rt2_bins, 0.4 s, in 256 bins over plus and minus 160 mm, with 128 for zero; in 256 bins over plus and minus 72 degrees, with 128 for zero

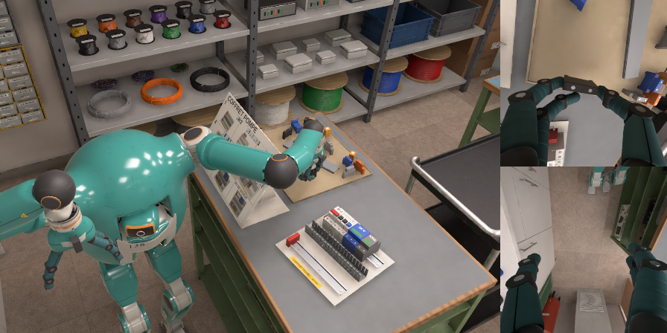R 377 -225 385, 0 0 -100, 0 100 0, 126, tips 0 -75 146, 12 74 147, -12 74 147. L 191 618 88, -10 22 -97, -13 96 23, 33, tips 0 26 145, 12 -35 147, -12 -12 143. Base. Camera 1054 -276 1215, -60 43 -67, 56 83 2

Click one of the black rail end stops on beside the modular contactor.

0 128 128 128 128 128 128 0 128 128 128 128 128 128 128 128 128 215 127 149 128 127 131 219 128 128 128 128 128 128 128 128 128 128 128 128
